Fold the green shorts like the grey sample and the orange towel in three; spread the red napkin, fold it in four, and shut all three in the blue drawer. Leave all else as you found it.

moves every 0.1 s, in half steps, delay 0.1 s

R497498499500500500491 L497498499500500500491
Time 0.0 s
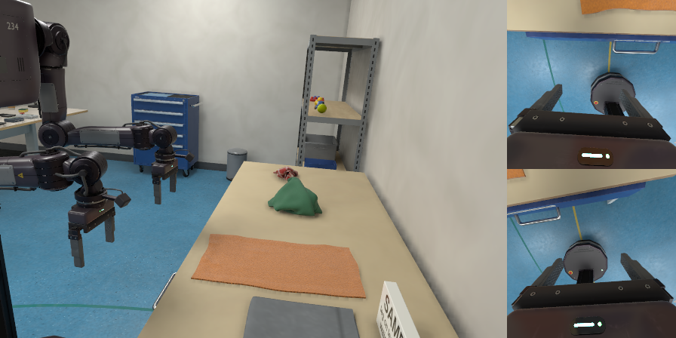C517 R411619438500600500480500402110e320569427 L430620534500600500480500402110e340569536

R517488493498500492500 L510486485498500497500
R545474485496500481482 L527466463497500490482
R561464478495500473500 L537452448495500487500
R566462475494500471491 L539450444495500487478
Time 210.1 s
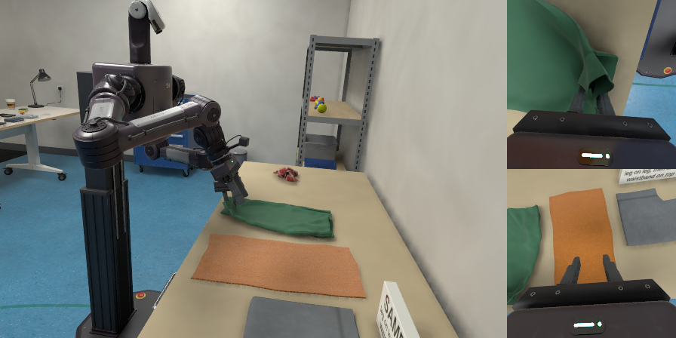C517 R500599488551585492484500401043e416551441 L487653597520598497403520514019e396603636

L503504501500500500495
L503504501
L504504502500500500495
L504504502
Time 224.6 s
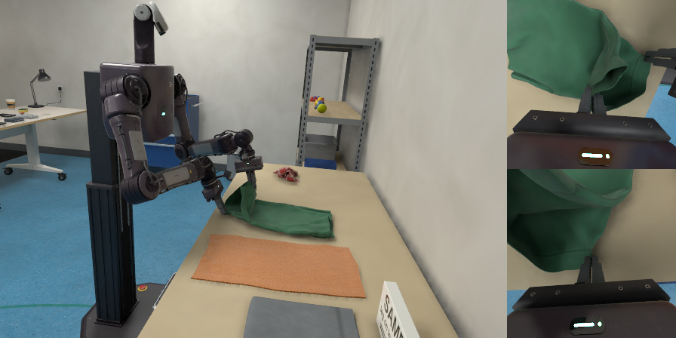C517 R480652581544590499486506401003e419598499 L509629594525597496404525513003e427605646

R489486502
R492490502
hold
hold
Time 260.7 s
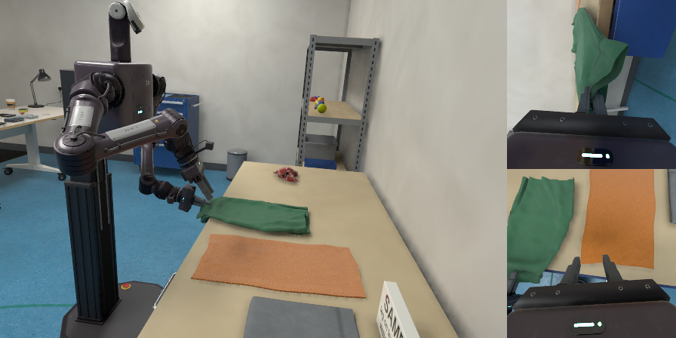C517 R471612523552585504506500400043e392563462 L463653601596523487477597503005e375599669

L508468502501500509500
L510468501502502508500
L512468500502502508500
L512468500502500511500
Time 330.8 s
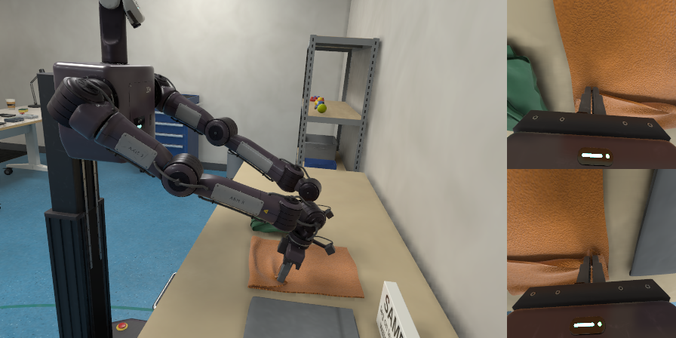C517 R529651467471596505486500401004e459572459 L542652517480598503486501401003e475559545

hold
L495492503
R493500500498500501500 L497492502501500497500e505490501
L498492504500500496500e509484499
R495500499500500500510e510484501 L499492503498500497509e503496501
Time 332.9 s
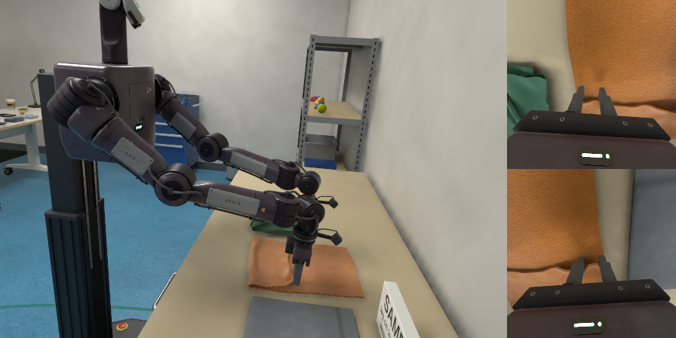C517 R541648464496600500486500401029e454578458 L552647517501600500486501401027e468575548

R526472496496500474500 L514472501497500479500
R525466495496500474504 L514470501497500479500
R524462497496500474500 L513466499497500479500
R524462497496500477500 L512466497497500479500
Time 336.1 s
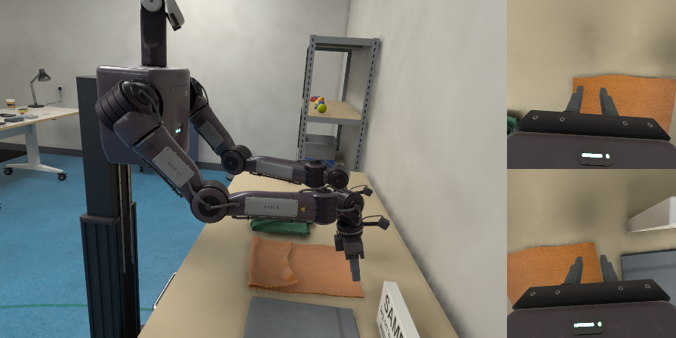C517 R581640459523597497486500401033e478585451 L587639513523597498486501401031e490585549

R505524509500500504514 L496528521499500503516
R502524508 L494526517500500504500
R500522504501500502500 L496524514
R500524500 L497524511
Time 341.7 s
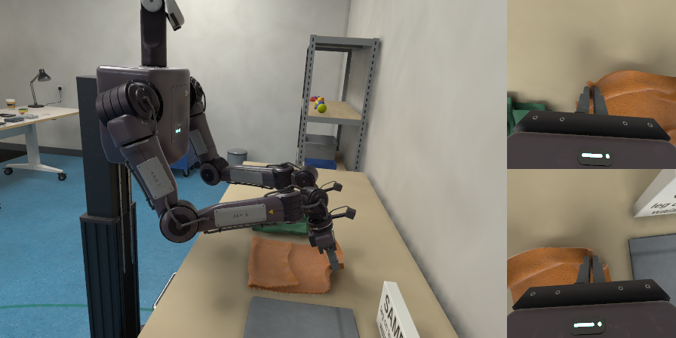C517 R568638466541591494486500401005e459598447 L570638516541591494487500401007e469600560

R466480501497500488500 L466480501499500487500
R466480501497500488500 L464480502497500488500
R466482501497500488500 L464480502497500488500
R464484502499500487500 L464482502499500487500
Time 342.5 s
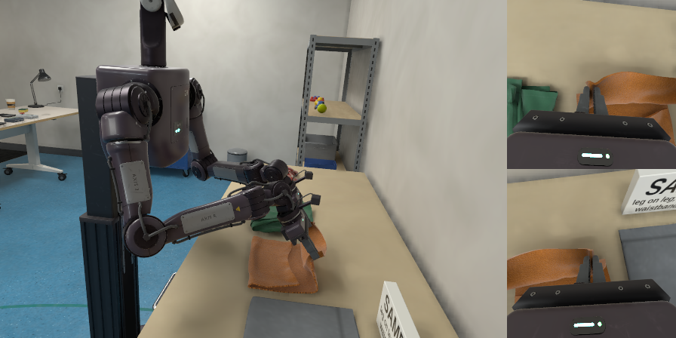C517 R553631467559580491486499401005e442600430 L555630516559581492486501401007e458603579

R462498502497498488500 L462500502497500488500
R462502502498500489500 L462504502498500489500
R462508502498500489500 L463508501498500489500
R462514502498500489500 L462512499498500489500
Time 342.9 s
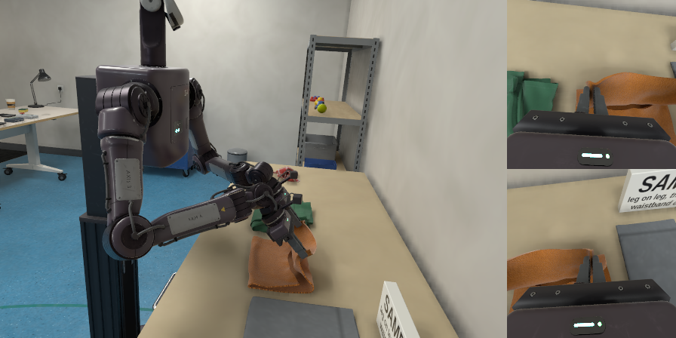C517 R544631468566575490486500401005e438596418 L547631516566575491486500401007e458600591

R462518502498500489500 L461518500498500489500
R462520502498500489500 L461520500498500489500
R462522499498500489500 L462520502498500489500
R463522501497500490500e518478480 L462520502498500489500
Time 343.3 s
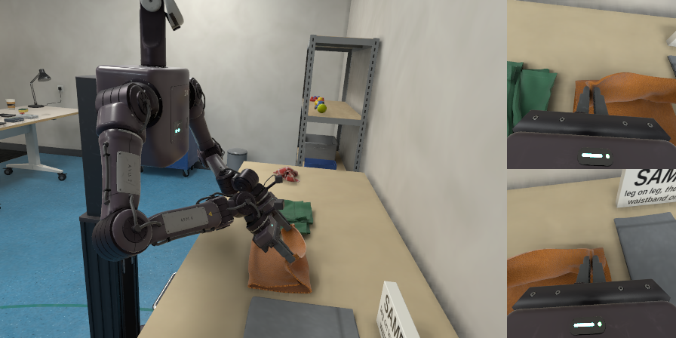C517 R536635468572569490486500401005e439588407 L538635516571569490486500401007e461596598

R463520501498500492500 L462520502499500491500
R465520500499500494500 L464522502501500495500
R464524502499500494500 L465524500500500496500
R466526501 L465524500500500496500
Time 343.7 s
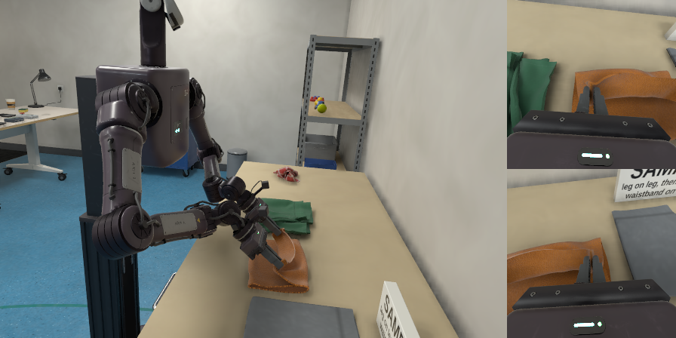C517 R528640467576564489486500401005e441585404 L531640517575565490486500401007e460596599

R468526500498500497500 L466528501500500496500e492504498
R468528500498500497500 L468528500500500496500
R469530502499500494500 L470528501500500496500
R473528502 L470528501500500496500
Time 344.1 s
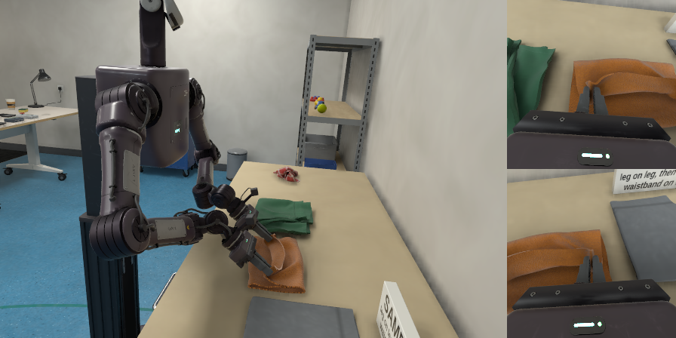C517 R522647467578562489486499401005e439586405 L524646516578562489486500401007e457597599

R482516501 L479518501
hold
hold
hold
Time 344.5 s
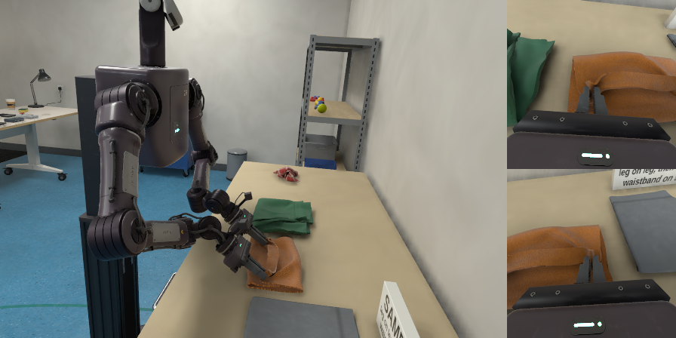C517 R519649468579560489486499401005e437588406 L520649517579561489486500401007e455598598

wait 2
R498500501500500500510 L498500501500500500496
R497500499500500500503 L501498502500500500497
R496498500500500500507 L504498502498500501504
R496498500 L505498504
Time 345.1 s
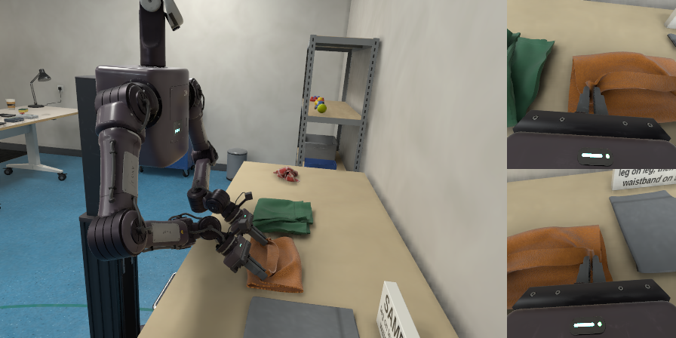C517 R519649467579560489486500401008e437588406 L521649517579561489486500401007e455598598

R497498499501500502508 L503498505499500498515
R497498495 L501496506
R496498493500500500523 L501498509500500500511
R496498493 L501498509
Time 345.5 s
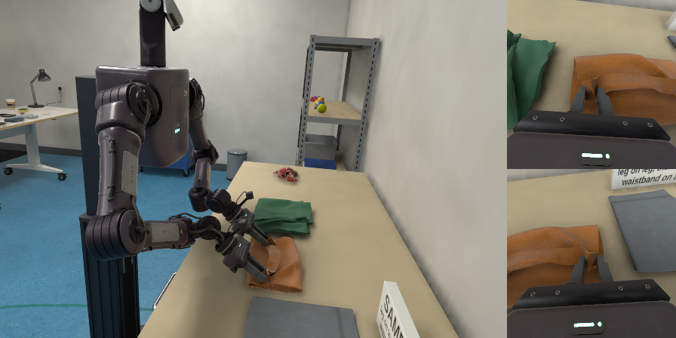C517 R518649467579561489486500401029e437587405 L522649518579561489486500401029e455597599

R497498495 L500500507
R495498496 L497500506
R492498495500500500505 L495498508500500500505
R491498496 L492496507
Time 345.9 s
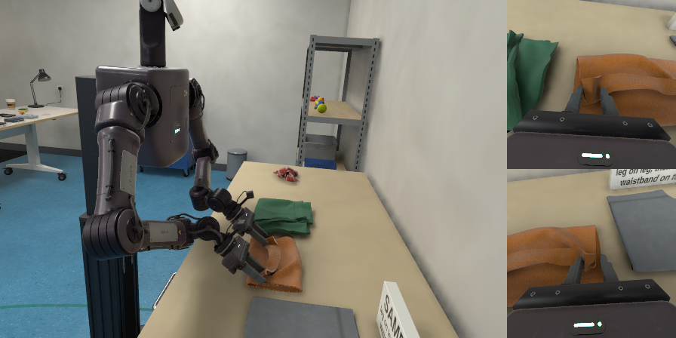C517 R517649465579561489486500401038e436586404 L522649519579561489486500401038e455596601

R489496497 L490496506
R484494500499500503500e501494495 L484494505501500502500
R478490502500500504500e501492495 L478490506500500504500
R473486502501500506500 L471486506501500506500
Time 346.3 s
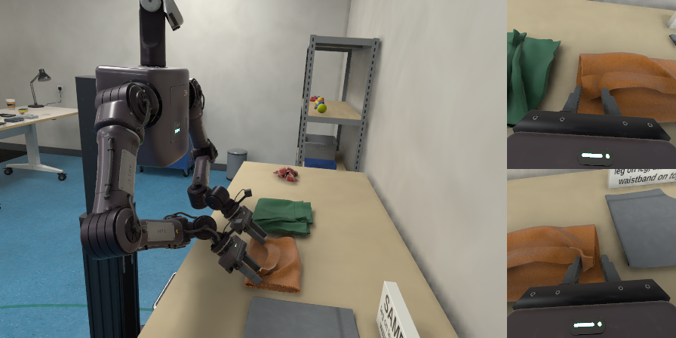C517 R515648465578562489486500401039e435585403 L519648520578562489486500401038e454596602

R467484503501500506500 L466484506501500506500
R464482505500500504500 L464482505500500504500
R461480504501502506503 L460480507501500506503
R459478505501502509500 L460478507501500509500e468506500
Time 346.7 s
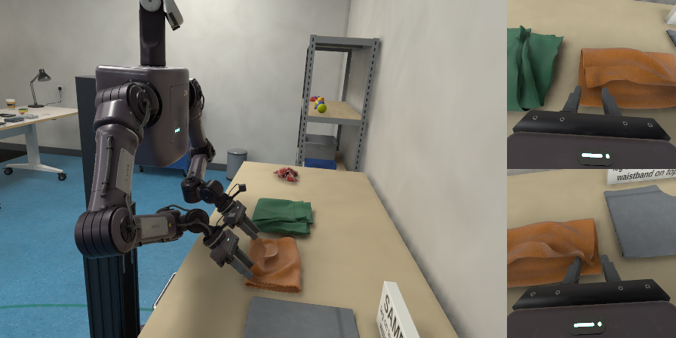C517 R507645465575565490486500401039e433584402 L512644522575565489486500401038e451595604

R456476507500500512504 L458478508502500511504e451508496
R451474508501500513500e476506503 L454474509503498512500e448510491
R448474507503500512500e458514511 L453472507501500513506e445508486
R449474509502500511500e453520518 L453472507502500511500e438510481
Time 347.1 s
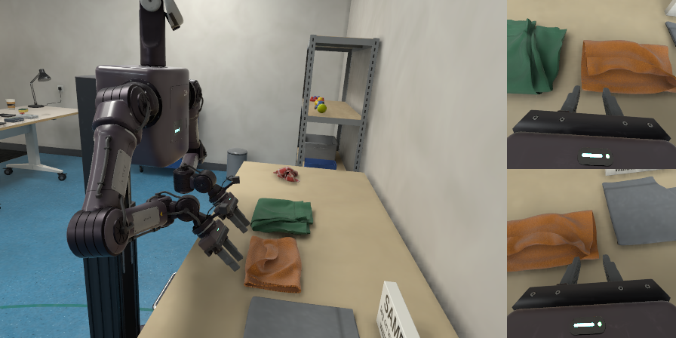C517 R497639467569572490486500401043e430585402 L502639523568572490486499401044e442597603

R451472511501500509500e438524529 L455472506502498508500e425508472
R464478505500500507500e435520531 L466480506501498506500e434504474
R482490501e462510518 L484492505e464500486
L498498501
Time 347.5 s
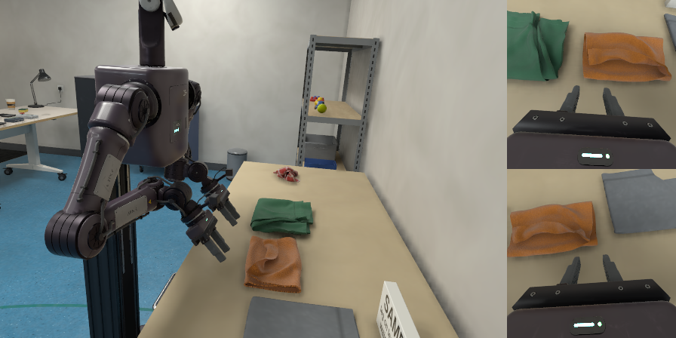C517 R488634468564577491486500401043e417589407 L494634525564576491486499401044e428598598

L502500499500500500500
hold
hold
hold
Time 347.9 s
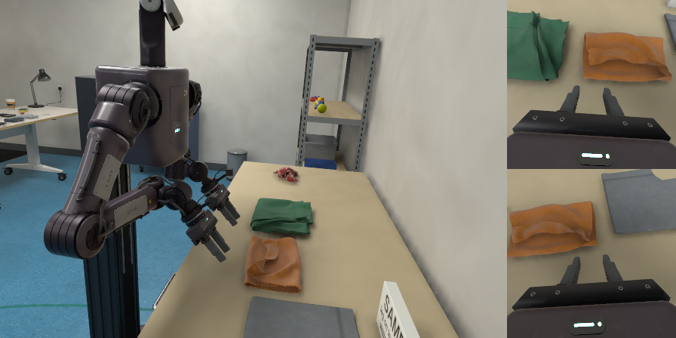C517 R489634468564577491486500401043e416589407 L494634524564577491486500401044e426598598

hold
R499500503
R501502502
hold
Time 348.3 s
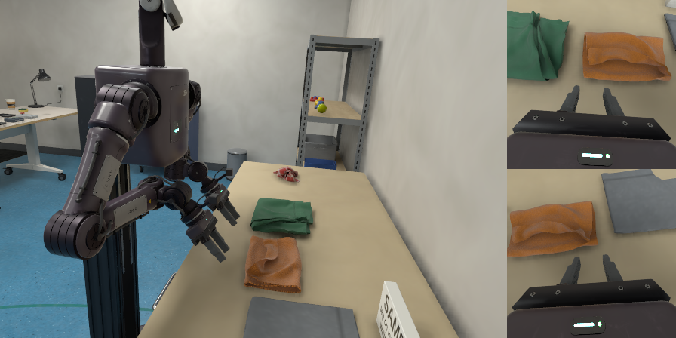C517 R489635468564576491486500401043e416589408 L494634524564577491486500401044e426598598

hold
hold
L524498497501500502507e492506486
L549498497501500502514e483510471
L557498494e480512463
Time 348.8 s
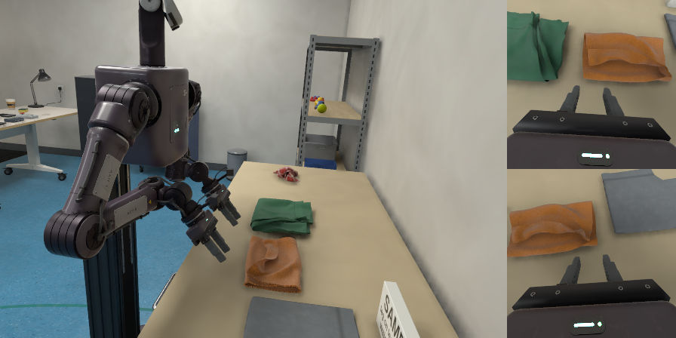C517 R489635468564576491486500401043e416589407 L496634524563577491486500401044e426598596

L554498494501502502522e482512457
L549498492e501514462
L548498490499500503515
L548502490501500509500
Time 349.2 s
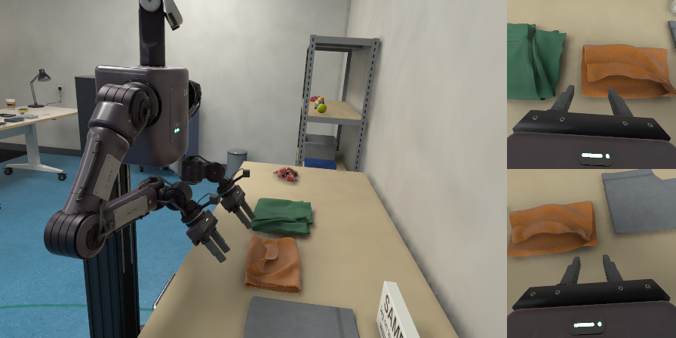C517 R489635468564576491486500401043e416589407 L509634522562578491486500401066e423601588

L545506490502500515507
L540508486503500517500
L538510482503500517506
L536512479501500518500
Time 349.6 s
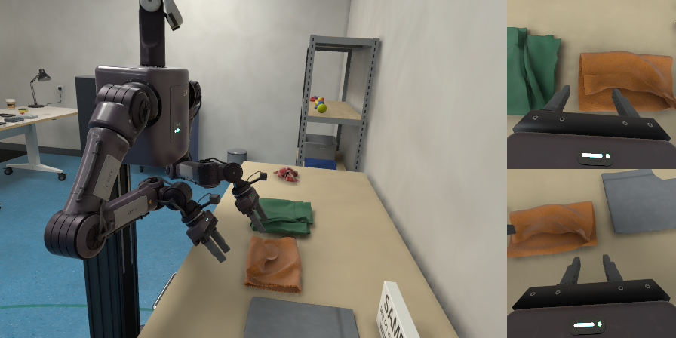C517 R489635468564576491486500401043e416589408 L519636520554584492486500401080e434605577

L533512478501500518507e577500473
L530514480503500517500e582494489
L529514483503500517500e571492491
L527516479502500522500e563488481
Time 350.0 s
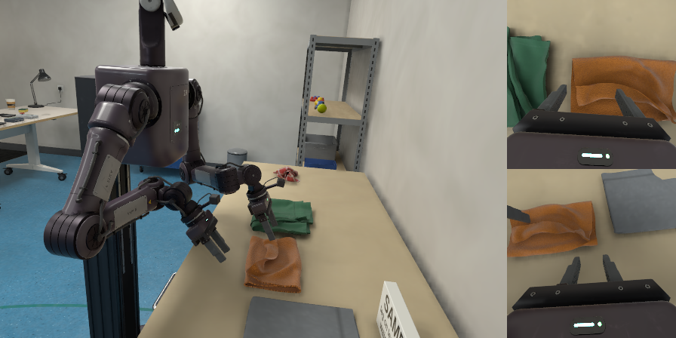C517 R489635468564576491486500401043e416589407 L527639514543590494486500401093e450606571

L522514478504500526500e554490478
L511508487501500518500e524494486
L501502497500500507503e495502499
L497498502500500500500e484504505
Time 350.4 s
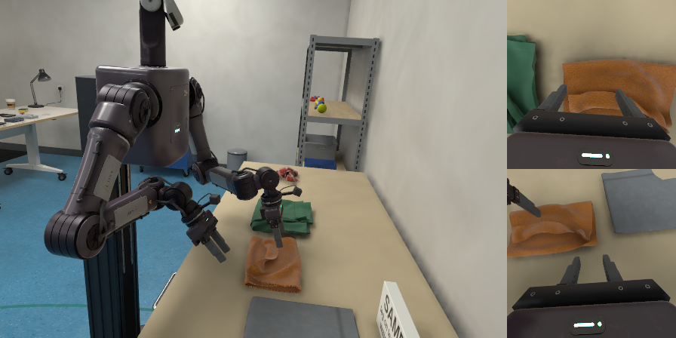C517 R489635468564577491486500401043e416589408 L533642510527596496486500401093e461604568

L498496504499500498504e484504505
L506504494500500507500e495502487
L514516480502500520500
L514514480502500520500
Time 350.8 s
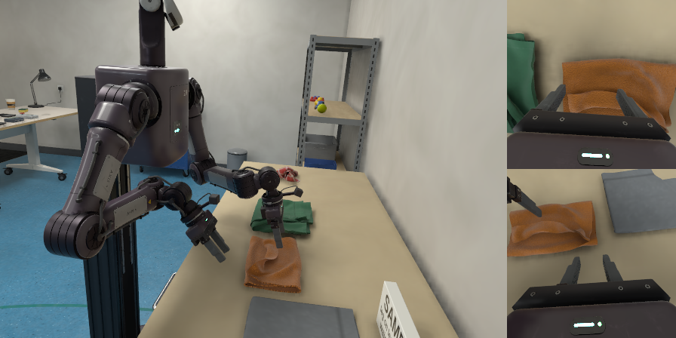C517 R488635468564576491486500401043e416589408 L533642510525597497486500401097e459604568

L506504490e501498481
Le485504502
hold
Le487504501
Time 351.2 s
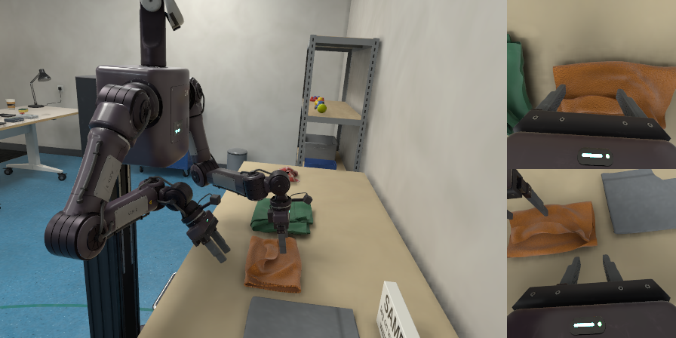C517 R489635468564576491486500401043e416589408 L535645507516599498486500401097e460604563

L500500500501500502503
L500510493502500511500
L503520485502500522500e510492454
L499526487502500522500e509492455
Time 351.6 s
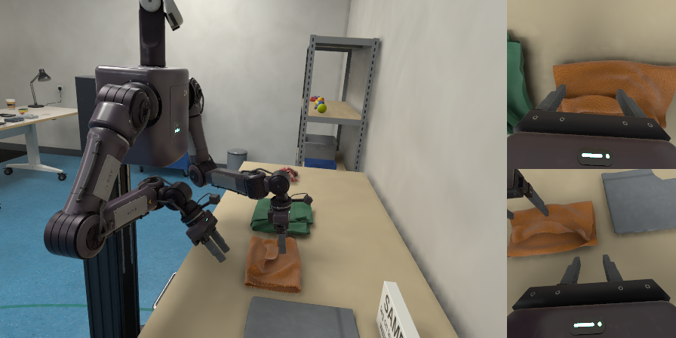C517 R489635468564576491486500401043e416589408 L535646506513599499486500401100e460604561

L495528491502500515500e507494468
L495518496502500508500
hold
L498498504500500500497
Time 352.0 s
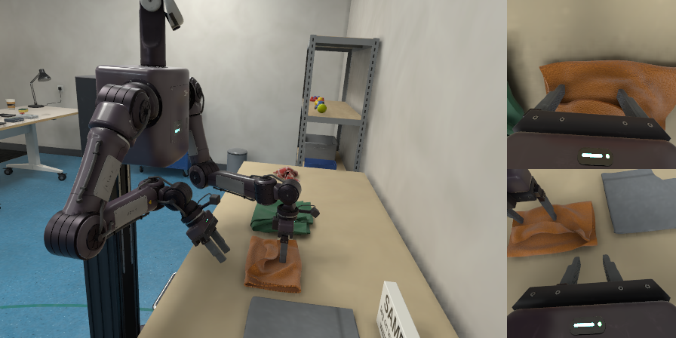C517 R489635468564576491486500401043e416589408 L535651504500600500486500401100e461602554

hold
L498500501
L498500501500500500509
hold
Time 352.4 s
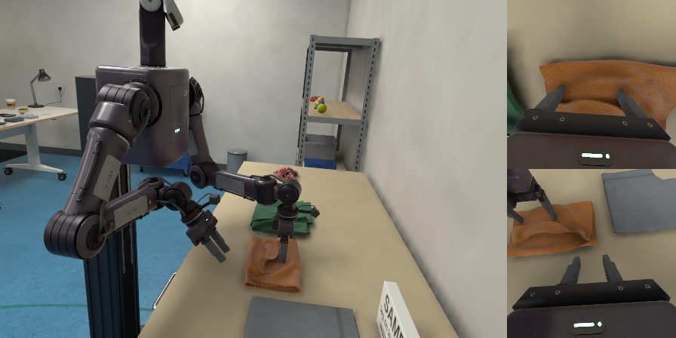C517 R489635468564576491486500401043e416589407 L535651504500600501486501401098e461602554

hold
hold
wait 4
L500498504
hold
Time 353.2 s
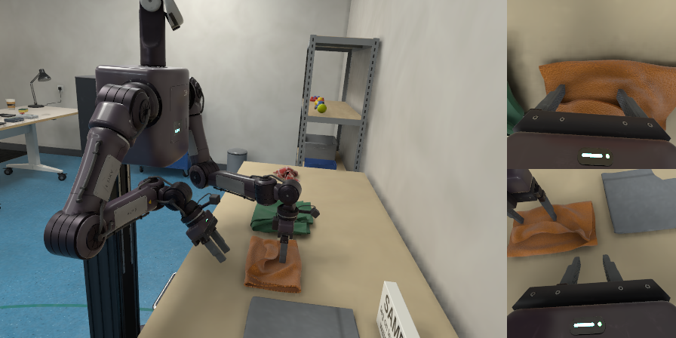C517 R489635468564576491486500401043e416589407 L535651504500600501486501401099e461602554

hold
hold
L490502503497500499500
L480506505
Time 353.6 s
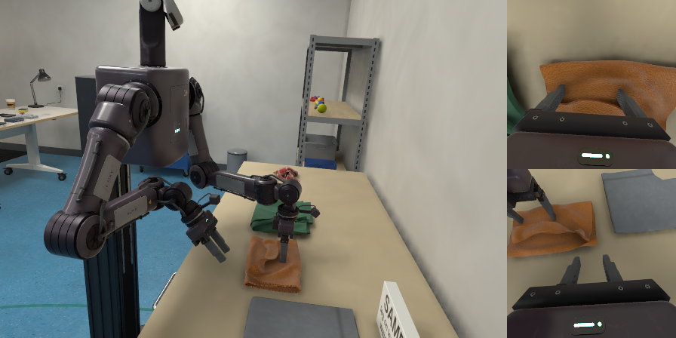C517 R489635468564576491486500401043e416589407 L535651504500600500486500401099e461602554

L474504506498500497500
L471502506499500494500
L468500505499500491500
L468500505500500493500
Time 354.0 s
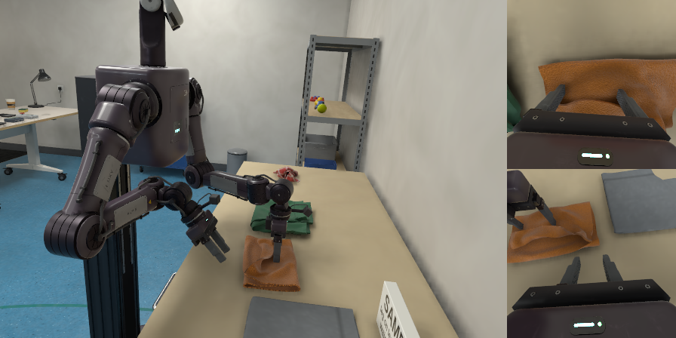C517 R489635468564576491486500401043e416589407 L529652505503600499486499401099e456604557

L466500506499500494500
L467500508499500494500
L467498508498500489500
L469494507497500488500
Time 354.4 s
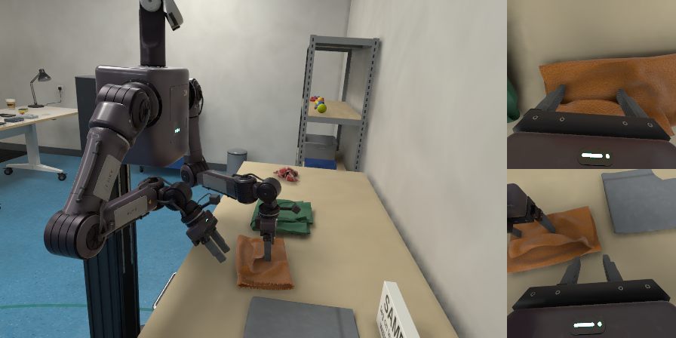C517 R489635468564576491486500401043e416589407 L522652506509600498486500401099e451606564

L469490507497500488500
L469488507498500485500
L467488508498500485500
L470490508498500485500
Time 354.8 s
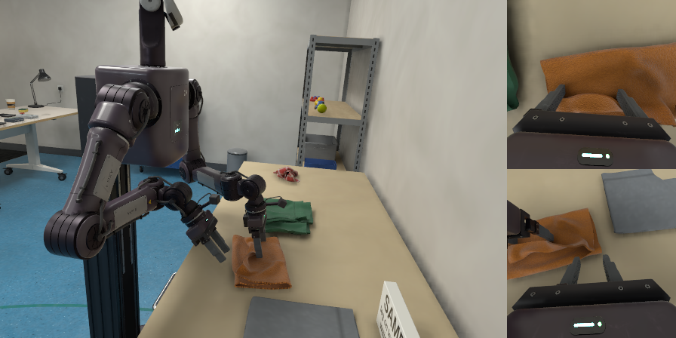C517 R489635468564576491486500401043e416589407 L515650507520598497486500401099e447606574

L470492508497500483500
L470492508496500481500
L471492510497500479500
L472492512497502479500
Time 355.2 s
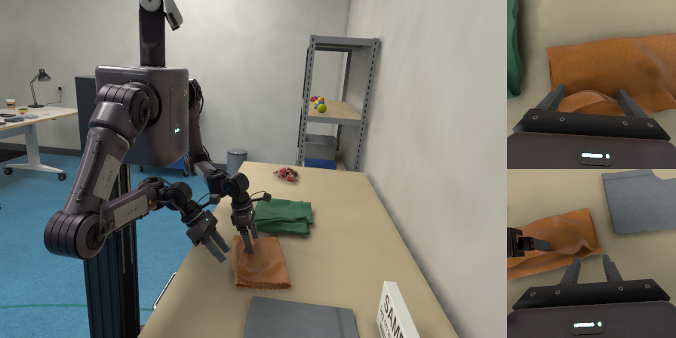C517 R489635468564576491486500401043e416589407 L509648509533594495486499401099e449603588

L475492512497502479500
L474490511497500479492
L476490514497500483500
L475490517497500488483
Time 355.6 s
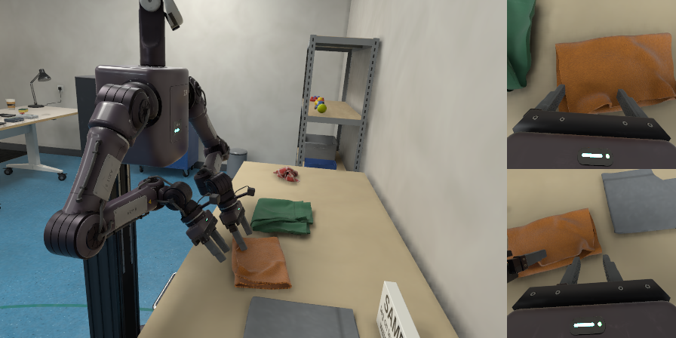C517 R489635468564576491486500401043e416589407 L504646512549587492486499401099e468592600

L476484519498500489500
L478480522500500488476
L479478524498500489500
L485478525498500489492
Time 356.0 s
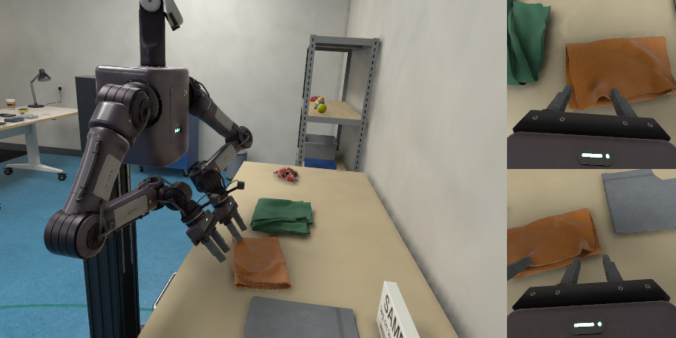C517 R489635468564576491486500401043e416589407 L500642516557582491486499401075e490577598

L486480524501502490500
L492482521502502492500e548436460
L491482517500500493500e521446504
L492486514e507462528
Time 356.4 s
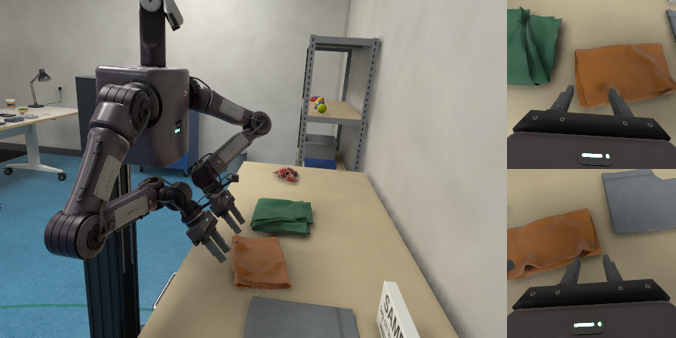C517 R489635468564576491486500401043e416589408 L498638521563577490485499401066e507560586

L494494510499500498500e496486521
Le496500514
hold
L497498499
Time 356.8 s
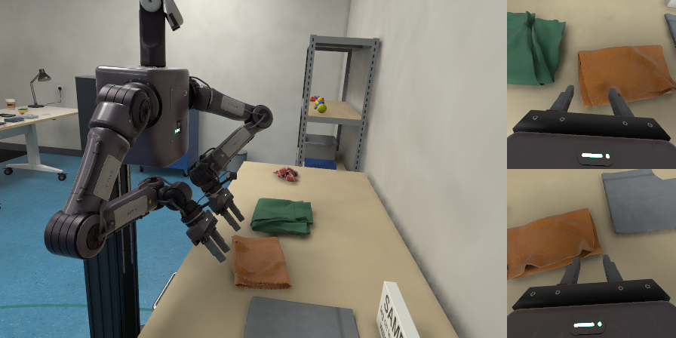C517 R489635468564576491486500401043e416590408 L498637523564576490485499401066e508554589

R498498501 L491500496501498497486e500502493
L479506492501496495500e509506464
L473510486500494493472e510514443
L472510484499492491500e507520440
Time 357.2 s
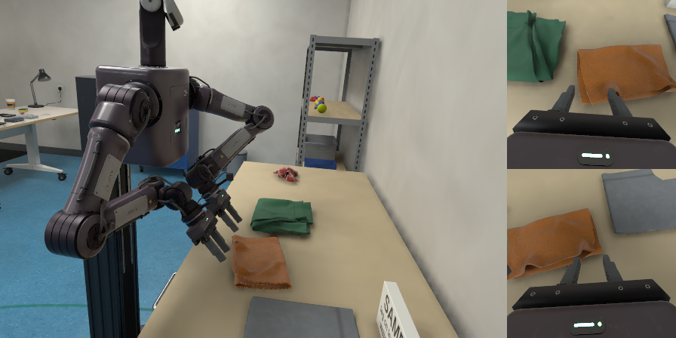C517 R489635468564576491486500401043e416589408 L495638522566575492487500401055e509554585

L474510483498492489477e501526446
L477510481499494491500e494532457
L482512481499494491486e489534469
L487512482499494491500e484534477
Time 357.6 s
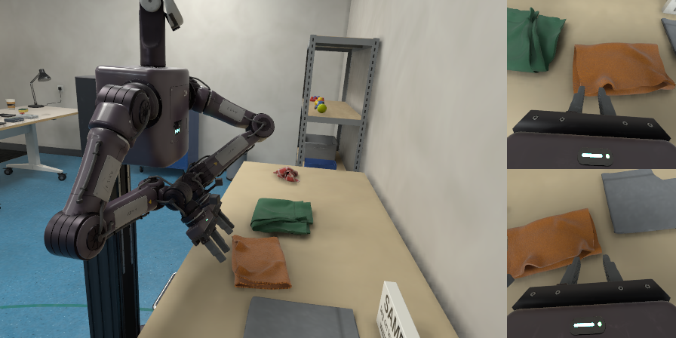C517 R489635468564576491486500401043e416590408 L490640517572569495493500400019e510560572

L491514480501492490497e483538480
L493516476500492488500e481540476
L495516473499492487500e479538473
L498516473499492487500e478536474
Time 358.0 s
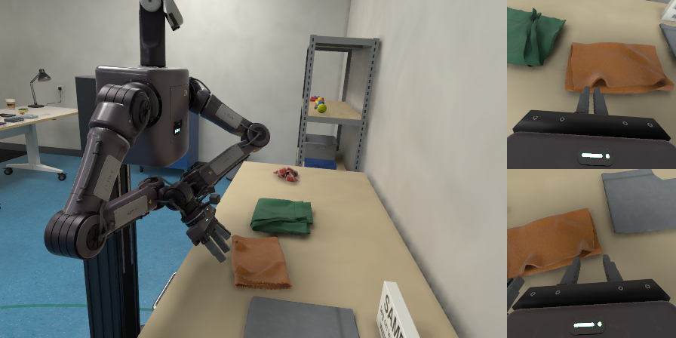C517 R489635468564576491486500401043e416590408 L489644512578563499499500400007e506568567

L500518477500492488493e477534476
L502516483500492488500e480528477
L510510489501494490500e486518488
L524506497e497504506
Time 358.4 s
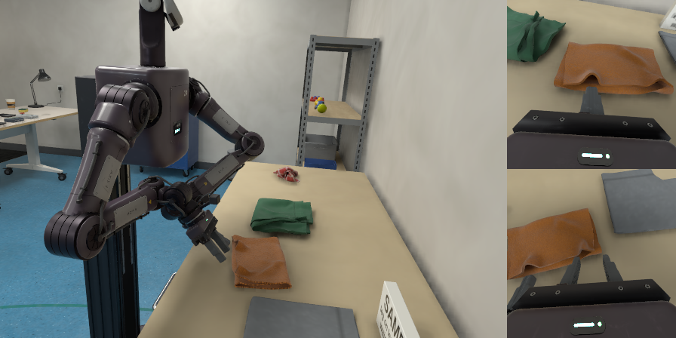C517 R489635468564576491486500401043e416590408 L489648507583555505505500400000e501576561

L531506505e506494518
L529502506
L523498503
L517498502499500498500
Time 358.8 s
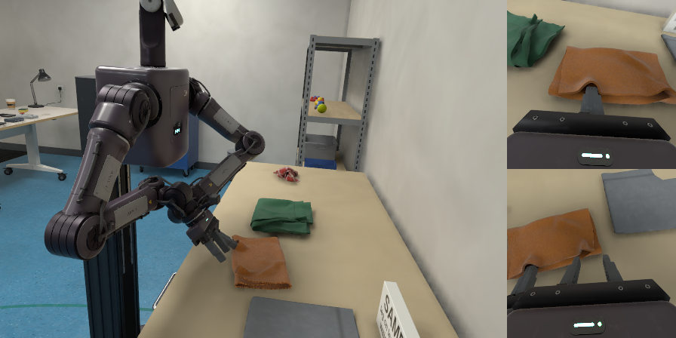C517 R489635468564576491486500401043e416590408 L496649507584554505506501400000e501575563

L510500501
hold
L501498502
hold
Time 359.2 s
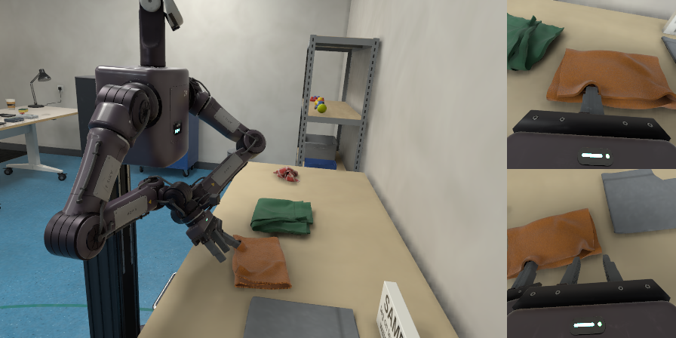C517 R489635468564576491486500401043e416590408 L498648507584554505506500400000e502574564

hold
hold
L498498513
L500496523
L500494528498500501500
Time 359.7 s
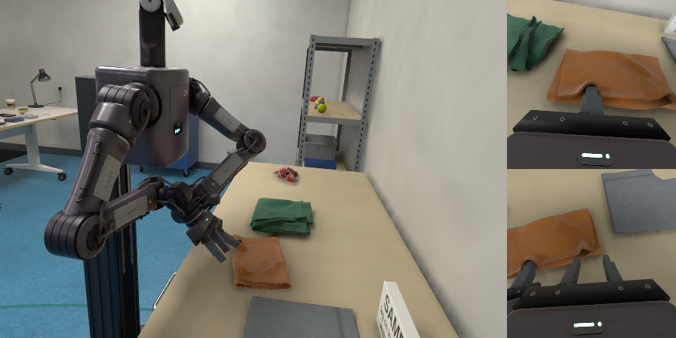C517 R489635468564576491486500401043e416590408 L498648508584554505506500400000e502574564

L500494528
L498496529
L498496529499500503500
L497496530500500504500
